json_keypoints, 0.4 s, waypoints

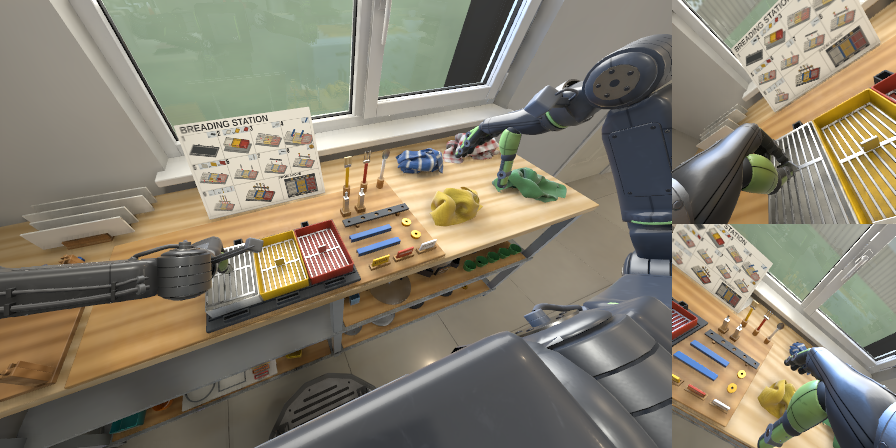R 373 -465 1093, 0 0 -100, 100 0 0, 96, tips 15 -12 123, 21 106 124, 4 106 125, -13 107 122, -28 104 102. L 451 123 895, 10 1 -100, -98 -14 -10, 0, tips 15 -43 123, 17 -55 125, 6 -45 62, -10 -43 56, -22 -42 51. Base. Camera 95 -29 1372, 62 -23 -75, -35 -94 0
{"right": {"points": [373.6, -464.8, 1213.4, 315.3, -464.6, 1093.5, 431.3, -464.6, 1093.2], "thumb": [15.0, -12.0, 123.1], "index": [21.1, 105.6, 124.2], "middle": [4.0, 106.3, 125.3], "ring": [-12.5, 106.7, 121.6], "little": [-28.1, 104.3, 102.2]}, "left": {"points": [438.8, 121.7, 1014.6, 440.7, 121.7, 894.2, 460.4, 124.6, 896.2], "thumb": [14.9, -43.1, 123.5], "index": [16.7, -54.9, 124.8], "middle": [6.5, -45.2, 62.4], "ring": [-10.1, -43.2, 55.9], "little": [-21.9, -41.9, 51.2]}, "base": [0.0, 0.0, 0.000]}

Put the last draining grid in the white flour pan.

{"right": {"points": [373.9, -465.2, 1213.1, 315.6, -464.9, 1093.2, 431.6, -464.9, 1092.9]}, "left": {"points": [439.1, 121.3, 1004.1, 441.0, 121.4, 883.7, 460.6, 124.3, 885.7], "thumb": [22.9, -77.1, 103.5], "index": [23.4, -20.7, 104.0], "middle": [6.4, -45.2, 62.3], "ring": [-10.2, -43.5, 55.6], "little": [-21.6, -42.0, 51.3]}, "base": [0.0, -0.1, 0.000]}
